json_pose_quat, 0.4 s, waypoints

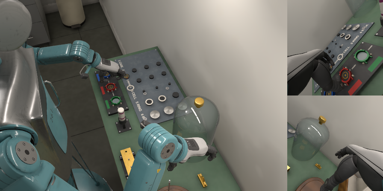R 478 -284 218, 0 0 -100, 100 0 0, 96, tips 15 -12 123, 21 106 124, 4 106 125. L 375 258 41, 1 6 -100, -99 12 -1, 22, tips 17 -21 106, 17 -72 108, 7 -44 72. Base. Camera 261 -584 955, 18 61 -77, 94 -33 -4
{"right": {"position": [0.478, -0.284, 0.218], "rotation": [0.000, 0.707, 0.707, 0.000], "gripper": 0.096, "thumb": [0.015, -0.012, 0.123], "index": [0.021, 0.106, 0.124], "middle": [0.004, 0.106, 0.125]}, "left": {"position": [0.375, 0.258, 0.041], "rotation": [0.024, -0.662, 0.749, 0.017], "gripper": 0.022, "thumb": [0.017, -0.021, 0.106], "index": [0.017, -0.072, 0.108], "middle": [0.007, -0.044, 0.072]}, "base": [0.000, 0.000, 0.000]}

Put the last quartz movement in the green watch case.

{"left": {"position": [0.405, 0.273, 0.041], "rotation": [0.015, -0.817, 0.577, 0.009], "thumb": [0.017, -0.021, 0.107], "index": [0.016, -0.073, 0.108], "middle": [0.007, -0.044, 0.074]}}
